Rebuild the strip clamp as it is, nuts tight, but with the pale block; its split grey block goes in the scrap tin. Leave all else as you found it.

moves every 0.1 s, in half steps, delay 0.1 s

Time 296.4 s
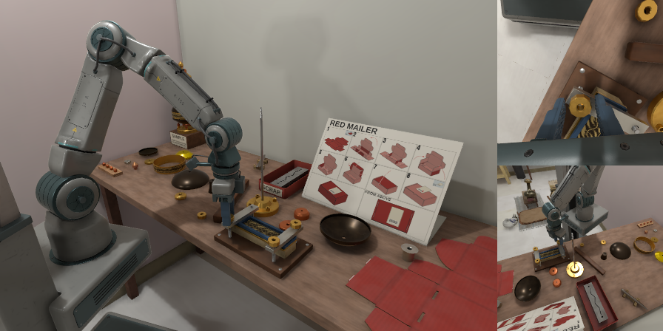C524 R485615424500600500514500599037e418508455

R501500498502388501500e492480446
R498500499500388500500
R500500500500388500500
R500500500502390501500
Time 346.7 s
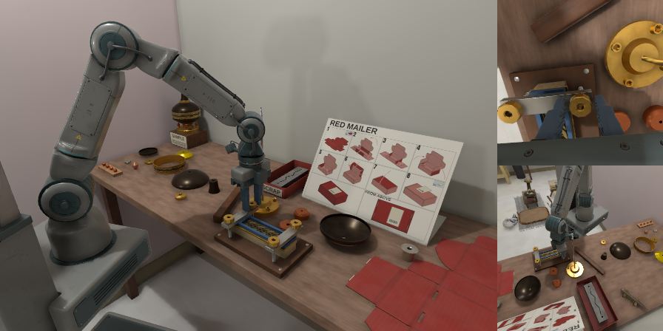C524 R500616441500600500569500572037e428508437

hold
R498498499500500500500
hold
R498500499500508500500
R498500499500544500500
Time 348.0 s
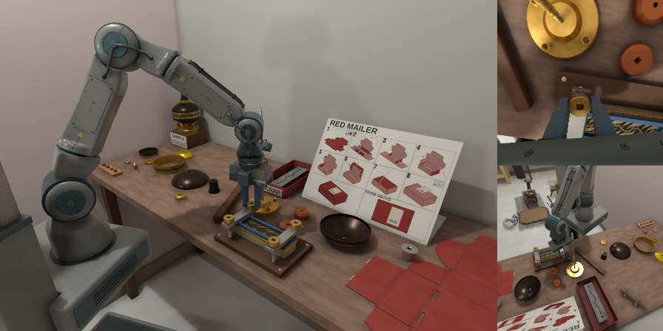C524 R500616441500600501583500445026e427509444

R500500500498614501500
R500500500498614501500
R500500500498616501500
R501500498498616501500
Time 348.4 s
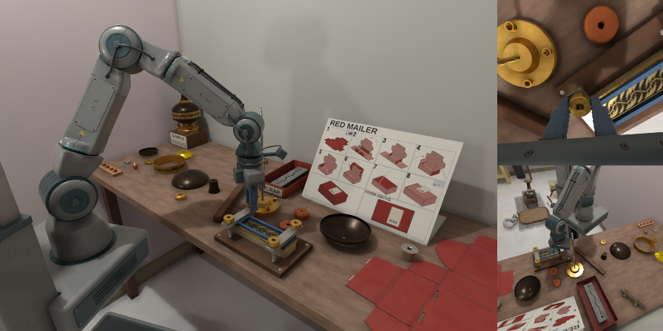C524 R500616441501600501519501402026e426510451

R501500498498608501500
R501498498498572501500
hold
hold
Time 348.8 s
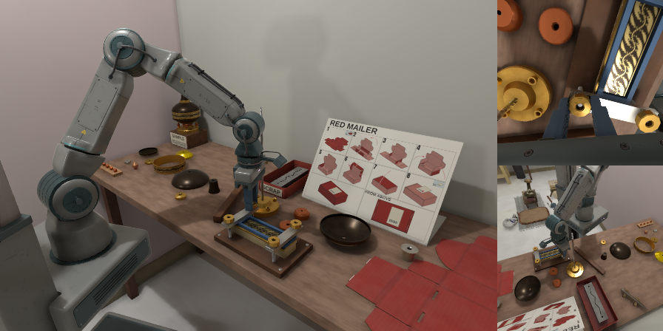C524 R500616442501600501463501407026e425512457

hold
R501498498499508502513
hold
R500500500
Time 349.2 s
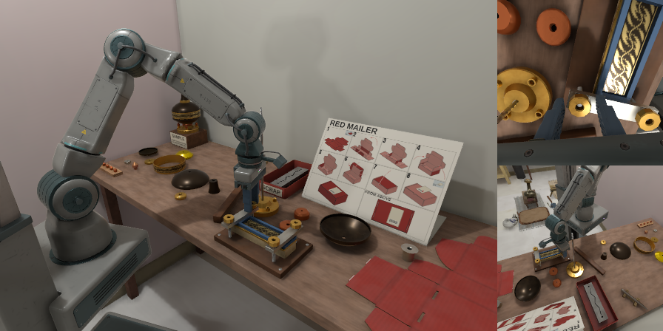C524 R500616441500600501460501408040e426513457

hold
R500490500498500499500
R500472500
R487460488500498500503
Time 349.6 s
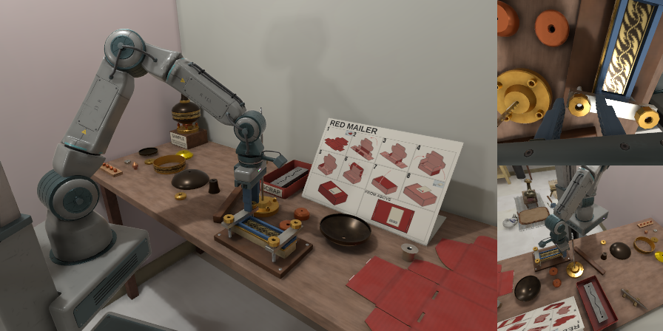C524 R500615441500600500458500409039e426513457

R465460463e463474475
R446472441500496500500
R435488430500496500500
R439510437500494500500
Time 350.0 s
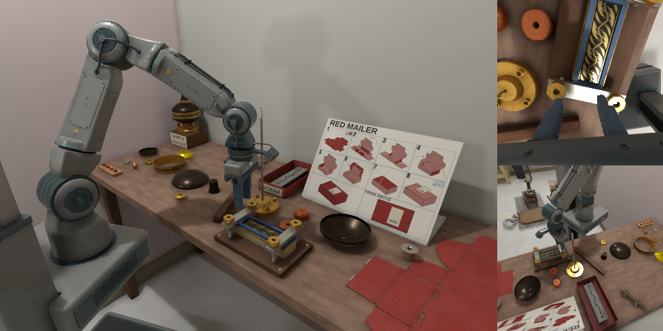C524 R493608433500600500460500408042e419508452

R455532452
R474542474
R491538489
R497524497
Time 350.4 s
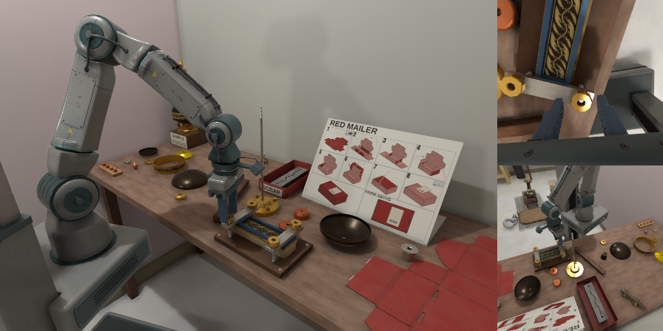C524 R485614424500600500462500407042e416505447

hold
R500502500
hold
hold
hold
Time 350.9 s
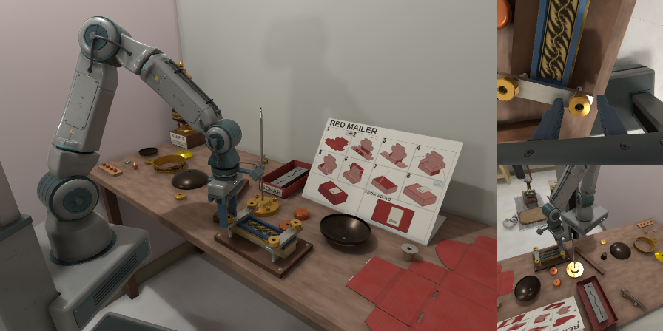C524 R485616424500600500462500407042e417506447

hold
hold
R502498501
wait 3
R500500500500500500460
R500500500500500500460
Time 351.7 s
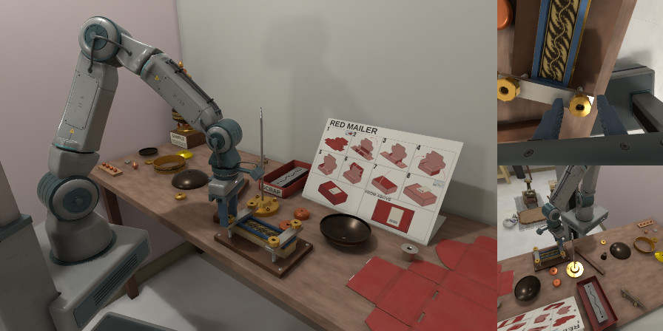C524 R485616424500600500462500407042e417506447

R500500500500500500473
hold
R500500500500514500500
R500500500500542500500
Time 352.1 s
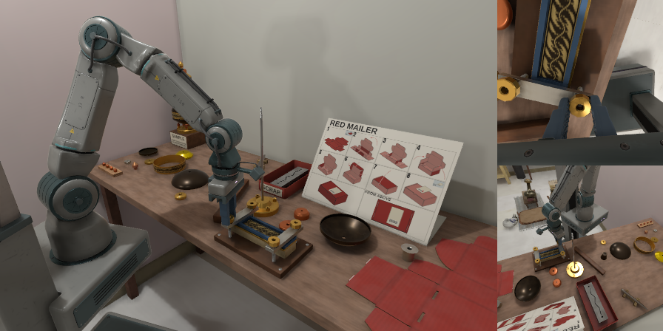C524 R485616424500600500462500408026e417506447

R500500500500568500500
R500500500500578500500
R500500500500562500500
R499500502500534500500
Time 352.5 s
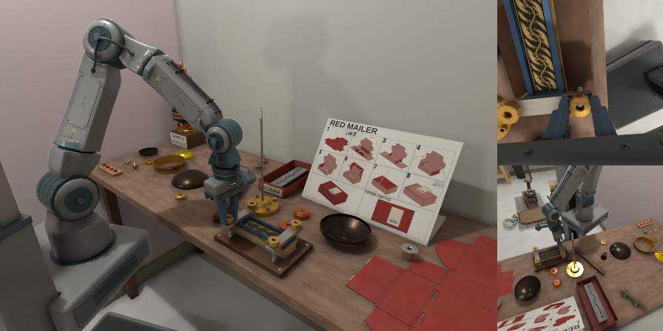C524 R485616424500600500427500431026e418507451

R499500502500514500500
hold
hold
R500500500500506500513
hold
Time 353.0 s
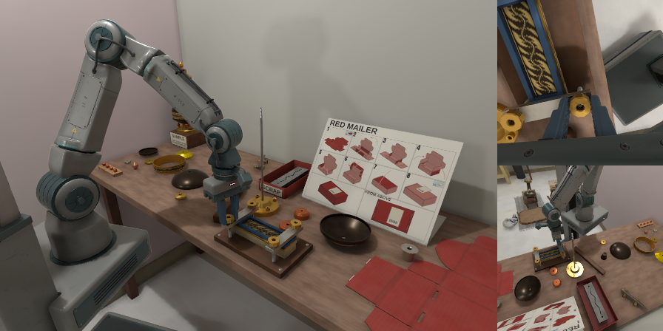C524 R485616424500600500423500436026e418507452

hold
hold
R500490500
R500474500
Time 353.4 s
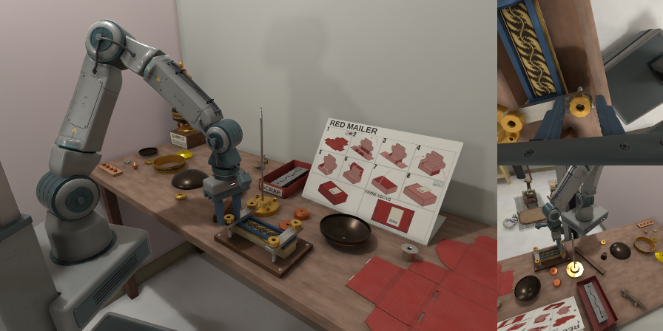C524 R485616424500600500421500438039e418508453

R502448501500496500500
R502422501500486500500e460480480
R510406501500476500530e460478474
R523402500500468500500
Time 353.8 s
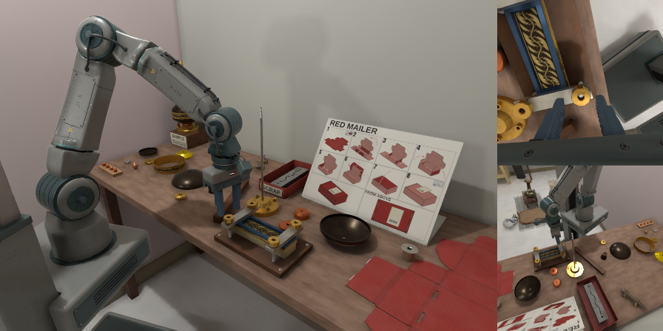C524 R485606424500600500424500435039e413505450

R542416499499466502500
R556440501499468502500
R557468504500474500500
R547488503500482500500
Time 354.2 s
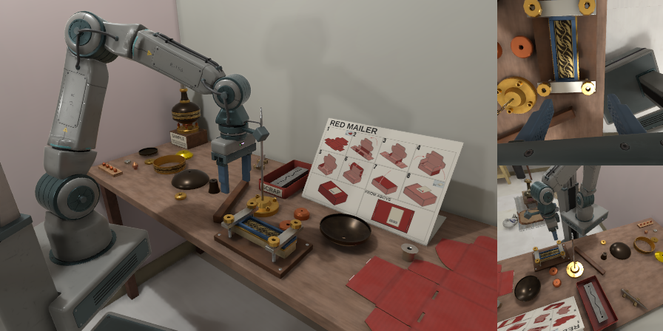C524 R492589425500600500440500420069e412503447

R529498502500490500500
hold
R502500501
hold
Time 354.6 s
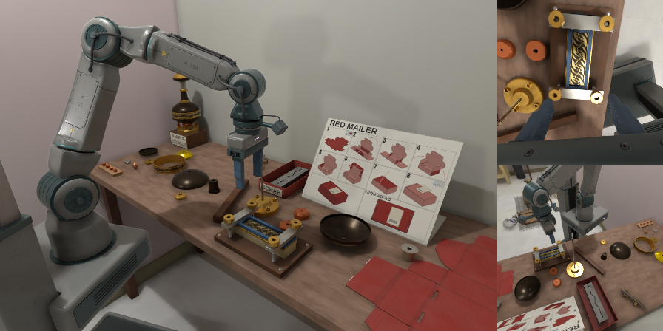C524 R499588425500600500447500415069e418506449

hold
hold
hold
hold
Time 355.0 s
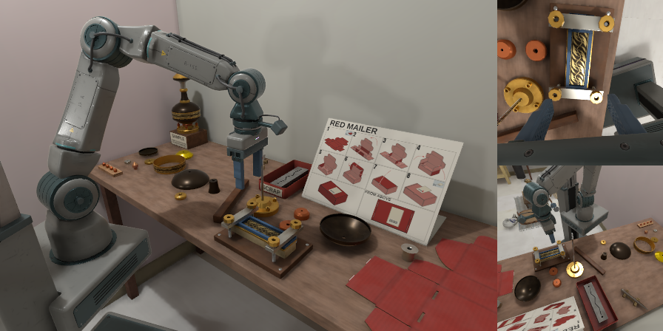C524 R499588425500600500447500415069e417506449

hold
hold
hold
hold
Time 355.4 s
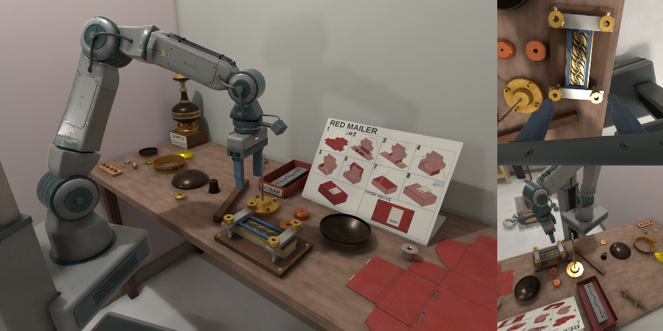C524 R499588425500600500447500415069e417506449

done
